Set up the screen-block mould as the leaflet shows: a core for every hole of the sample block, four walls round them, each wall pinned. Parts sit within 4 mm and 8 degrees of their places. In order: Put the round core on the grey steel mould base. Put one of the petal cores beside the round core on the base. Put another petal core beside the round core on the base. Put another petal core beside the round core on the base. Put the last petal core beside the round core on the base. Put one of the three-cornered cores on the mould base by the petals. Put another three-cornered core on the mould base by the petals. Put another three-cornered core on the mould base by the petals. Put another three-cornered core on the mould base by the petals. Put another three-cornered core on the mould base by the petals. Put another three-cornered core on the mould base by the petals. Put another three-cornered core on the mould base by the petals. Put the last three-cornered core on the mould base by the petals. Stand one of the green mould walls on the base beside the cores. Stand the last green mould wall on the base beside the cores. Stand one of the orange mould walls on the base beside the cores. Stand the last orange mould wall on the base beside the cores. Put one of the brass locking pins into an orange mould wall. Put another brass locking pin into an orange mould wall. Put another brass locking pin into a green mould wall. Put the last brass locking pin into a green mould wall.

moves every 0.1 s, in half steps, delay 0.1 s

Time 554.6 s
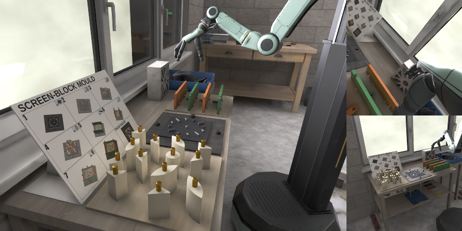C523 R525556582500600500400500491115t519487648i527625649m505626650r484626645e618530540

hold
Rm500498500
Ri497500500m500477498r500488501
Ri495500500m501448482r500451492
Ri493500499m502437455r502430465
Rm502455450r503442438
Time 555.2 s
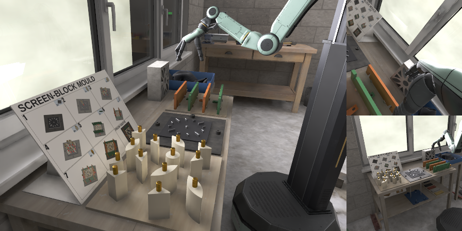C523 R525556582500600500400500491105t519487648i524625649m505597645r484605646e618530540

Rm502482466r503475446
Rr501496472
Rm500499493r500500492
Rm500499494
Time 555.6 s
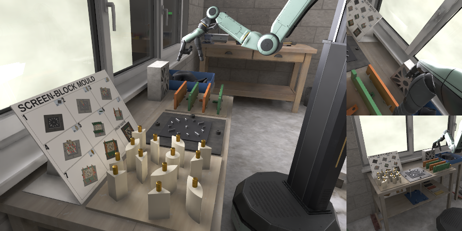C523 R525556582500600500400500491081t520487647i520621650m508553595r486549582e618530540

Rm500500496 B500500503
B500500512
B501500524
R498500496 B501500535
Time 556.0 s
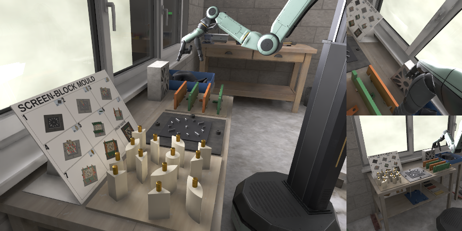C523 R524556580500600500401500490081t520487647i520621650m508553590r487548580e617530539

B501500544
B501500552
B501500557
B501500560
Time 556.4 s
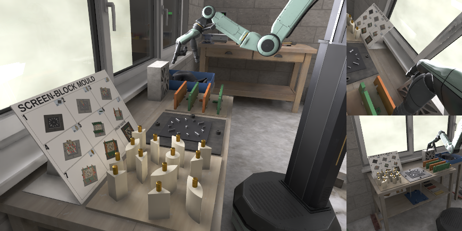C523 R516556560500600500403500477081t520487647i520621650m508553590r487548580e614530532

B501500560
R499500498 B502500558
B502500553
R500500500 B501500547
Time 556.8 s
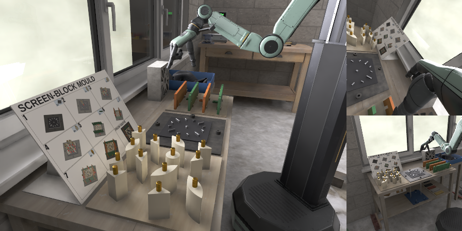C523 R510556531500600500408500460081t520487647i520621650m508553590r487548580e611530521

B500500538
B501500527
R502498504 B501500515
R500500504 B502500507
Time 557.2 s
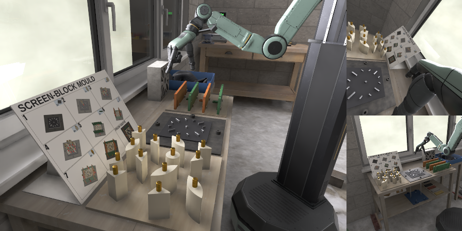C523 R509556511500600500414500449081t520487647i520621650m508553590r487548580e611530514

B508500508
B518500517
R498502494 B528501529
B538501539
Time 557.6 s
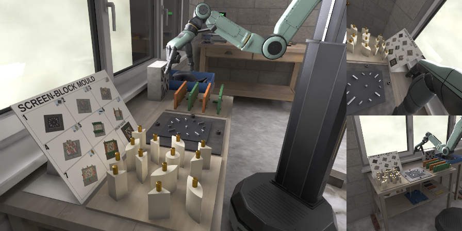C523 R507555505500600500416499446081t520487647i520621650m508553590r487548580e608530510

B546502545
B552502551
B555503555
R501500497 B557503558
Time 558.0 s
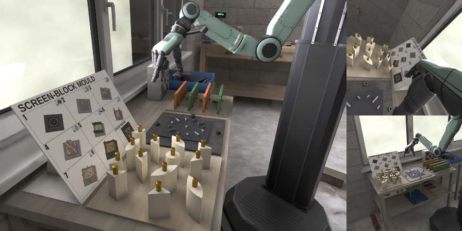C523 R493556471500600500424500435081t520487647i520621650m508553590r487548580e593530490

B557503557
B555503553
B550503550
B543502543
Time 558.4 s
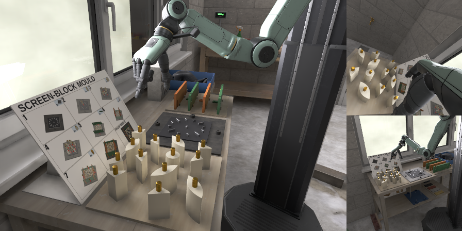C523 R483556425500600500436500423081t520487647i520621650m508553590r487548580e578530463

B535501533
R502496506 B526501525
B516501516
R501498506
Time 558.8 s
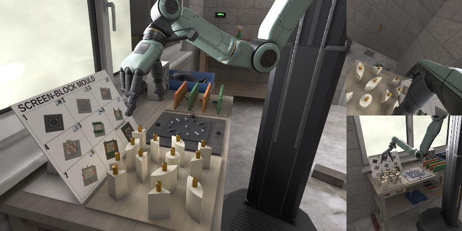C523 R481556396500600500445500416081t520487647i520621650m508553590r487548580e571530444

hold
hold
hold
hold
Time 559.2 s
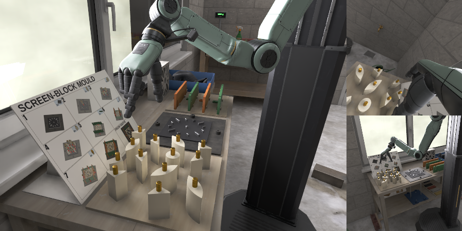C523 R481556395500600500446500416081t520487647i520621650m508553590r487548580e571530442

R499500509500504500500t500501500i500502499 B500500500
R503496527500508500500t500504501i500501500
R505488552500512500500t500507501i500497500
R508484575500518500500t500509501i500496500
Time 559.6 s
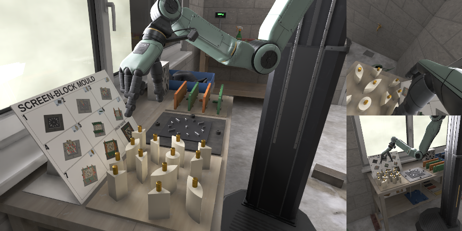C523 R481556397500600500443500417078t520489648i520619650m508553590r487548580e572531443

R514482594500526500500t500510500i500492500
R519480607500530500500t500510500i500491500
R526478613502532499500t500510500i500490500
R533478614502534499500t500511500i500490500
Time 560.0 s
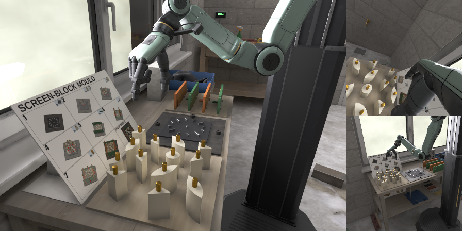C523 R484552417499600499429499429061t520501649i520611650m508553590r487548580e579534450

R538478610502534499500t500511500i500490500
R544478607501534497500t500511500i500490500
R546478598501532497500t500510500i500490500
R547480589502530499500t500510500i500489500
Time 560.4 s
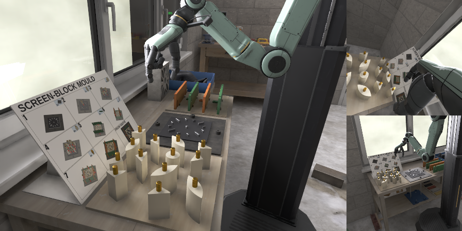C523 R493547441499600499414499450041t520515649i520598650m508553590r487548580e588537455

R541482572504526498500t500509500i500489500
R536486554503522497500t499509500i500489500
R526492535501514497500t500510500i500494500
R513496521502508499500t500509500i500494500
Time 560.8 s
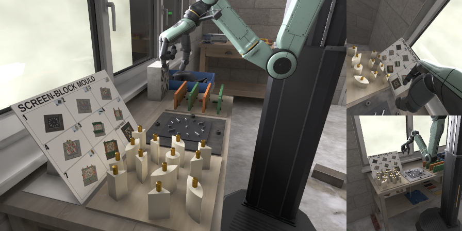C523 R502543458500600499405499468023t519526649i520584650m508553590r487548580e595538457

R506498508t501501499i501494499
Rt501510497i502484496m500500497r500501497
R500500500t500502500i500498500m500499500r500501500
Rt500503500i500498500m500499500r500500499
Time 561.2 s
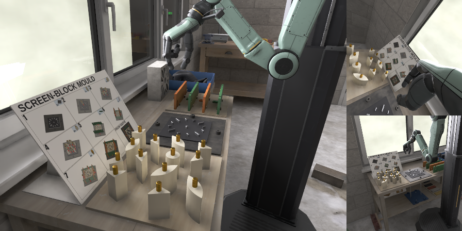C523 R504542460500600500404500471010t520534648i521574649m508553589r487548579e597538457

R499500498t499495502i499506502m500500502r500499501
R500504489500496500500t500498501
R499512477500492500500t499500500r500500501
R497526453500484500500t500501500
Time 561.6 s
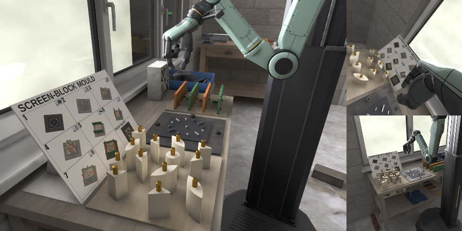C523 R504542459500600500405500470010t520534649i521575650m508552590r487548579e597538457

R497538432498474501500t500501500
R497548412498466501500
R496556399499462503500
R496560393499460503500
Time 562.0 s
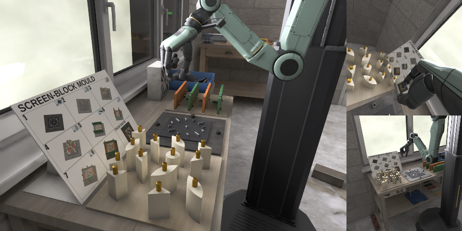C523 R503550445500600500412500453010t519535649i521576650m508552590r487548580e599539454

R496560393496460502500
R496558393496460502500
R496558393497460503500
R495554398497462503500
